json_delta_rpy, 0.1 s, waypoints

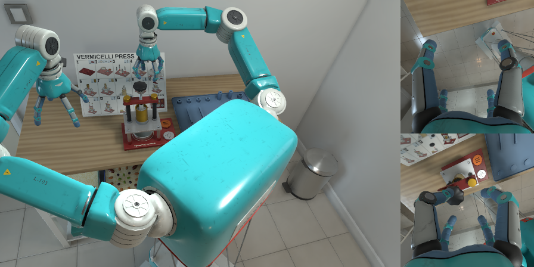R 489 -149 361, 0 0 -100, -99 17 0, 67, tips 0 -40 123, 40 0 123, 0 40 123, -40 0 123. L 449 207 409, 0 0 -100, 0 -100 0, 126, tips 0 73 123, 73 0 123, 0 -73 123, -73 0 123. Base. Camera -186 401 973, 39 -56 -73, -73 -67 12

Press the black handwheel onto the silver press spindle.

{"right": {"position": {"x": -48.3, "y": -51.1, "z": 9.0}, "rotation": {"roll": 0.0, "pitch": -0.2, "yaw": -0.3}, "thumb": {"thumb_x": 0.0, "thumb_y": 0.4, "thumb_z": 0.0}, "index": {"index_x": 0.0, "index_y": 0.0, "index_z": -0.4}, "middle": {"middle_x": 0.0, "middle_y": 0.7, "middle_z": 0.0}, "ring": {"ring_x": 0.9, "ring_y": 0.0, "ring_z": -0.4}}, "left": {"position": {"x": 0.2, "y": -0.6, "z": 0.0}, "rotation": {"roll": 0.0, "pitch": -0.1, "yaw": 0.0}}, "base": {"forward": 1.2, "left": 0.0, "turn_left": 0.0}}
